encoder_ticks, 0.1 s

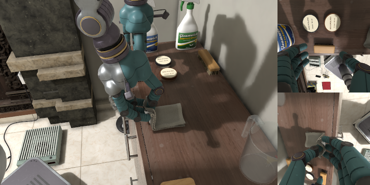R joints 2 41 -21 132 -135 20 -18, 531 -399 77, 23 -23 -95, -67 67 -32, 4, tips 0 -16 232, 37 4 233, 0 16 236, -37 6 234. L joints -47 82 -40 64 29 53 58, 744 -216 96, 0 1 -100, -73 -68 -1, 131, tips 0 81 232, 37 -79 235, 0 -78 235, -37 -78 235. Torso joints 199. Camera 97 -714 631, 58 46 -67, 59 -81 -4
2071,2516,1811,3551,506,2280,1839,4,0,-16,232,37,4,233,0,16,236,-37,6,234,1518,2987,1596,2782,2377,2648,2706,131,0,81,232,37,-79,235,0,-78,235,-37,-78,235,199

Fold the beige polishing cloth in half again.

1987,2534,1681,3484,603,2102,1749,0,0,-9,229,37,4,233,0,8,233,-37,6,233,1517,2986,1597,2783,2377,2646,2705,132,0,82,232,37,-79,235,0,-79,235,-37,-79,235,199
